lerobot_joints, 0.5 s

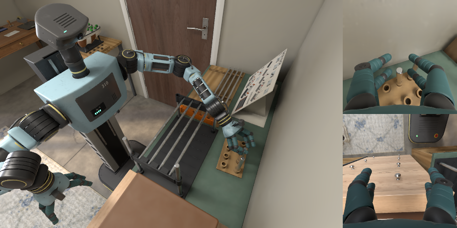R joints 137 96 -110 135 -74 111 133, 302 -341 255, 0 0 -100, 0 100 0, 112, tips 19 -66 131, 19 66 131, -19 66 131, -19 -66 131. L joints 72 44 -82 79 43 -28 131, 726 197 148, 83 -26 -49, -30 -96 0, 34, tips 19 25 131, 19 -25 131, -19 -25 131, -19 25 131. Torso joints 618. Base. Camera 707 -274 835, -41 52 -75, 83 55 -7
{"right_j1.pos": 136.6, "right_j2.pos": 96.1, "right_j3.pos": -110.3, "right_j4.pos": 135.1, "right_j5.pos": -74.1, "right_j6.pos": 111.3, "right_j7.pos": 133.0, "right_grip.pos": 100, "right_thumb_x.pos": 18.6, "right_thumb_y.pos": -65.9, "right_thumb_z.pos": 131.1, "right_index_x.pos": 18.6, "right_index_y.pos": 65.8, "right_index_z.pos": 131.2, "right_middle_x.pos": -18.6, "right_middle_y.pos": 65.8, "right_middle_z.pos": 131.2, "right_ring_x.pos": -18.6, "right_ring_y.pos": -65.7, "right_ring_z.pos": 131.2, "left_j1.pos": 71.9, "left_j2.pos": 43.6, "left_j3.pos": -82.3, "left_j4.pos": 78.7, "left_j5.pos": 43.2, "left_j6.pos": -27.7, "left_j7.pos": 130.7, "left_grip.pos": 30, "left_thumb_x.pos": 18.7, "left_thumb_y.pos": 25.3, "left_thumb_z.pos": 130.8, "left_index_x.pos": 18.6, "left_index_y.pos": -24.9, "left_index_z.pos": 131.0, "left_middle_x.pos": -18.6, "left_middle_y.pos": -25.3, "left_middle_z.pos": 131.3, "left_ring_x.pos": -18.6, "left_ring_y.pos": 24.9, "left_ring_z.pos": 131.1, "t1.pos": 618.4, "forward.pos": 0.0, "left.pos": 0.0, "turn_left.pos": 0.0}

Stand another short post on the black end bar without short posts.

{"right_j1.pos": 136.6, "right_j2.pos": 96.1, "right_j3.pos": -110.4, "right_j4.pos": 135.1, "right_j5.pos": -74.1, "right_j6.pos": 111.3, "right_j7.pos": 133.0, "right_grip.pos": 100, "right_thumb_x.pos": 18.6, "right_thumb_y.pos": -65.8, "right_thumb_z.pos": 131.2, "right_index_x.pos": 18.6, "right_index_y.pos": 65.7, "right_index_z.pos": 131.2, "right_middle_x.pos": -18.6, "right_middle_y.pos": 65.7, "right_middle_z.pos": 131.2, "right_ring_x.pos": -18.6, "right_ring_y.pos": -65.7, "right_ring_z.pos": 131.2, "left_j1.pos": 71.6, "left_j2.pos": 43.5, "left_j3.pos": -82.3, "left_j4.pos": 78.5, "left_j5.pos": 42.9, "left_j6.pos": -27.5, "left_j7.pos": 130.8, "left_grip.pos": 26, "left_thumb_x.pos": 18.7, "left_thumb_y.pos": 22.3, "left_thumb_z.pos": 130.8, "left_index_x.pos": 18.6, "left_index_y.pos": -22.8, "left_index_z.pos": 131.0, "left_middle_x.pos": -18.6, "left_middle_y.pos": -7.6, "left_middle_z.pos": 126.3, "left_ring_x.pos": -18.6, "left_ring_y.pos": 7.3, "left_ring_z.pos": 126.1, "t1.pos": 618.4, "forward.pos": 0.1, "left.pos": -0.1, "turn_left.pos": 0.0}
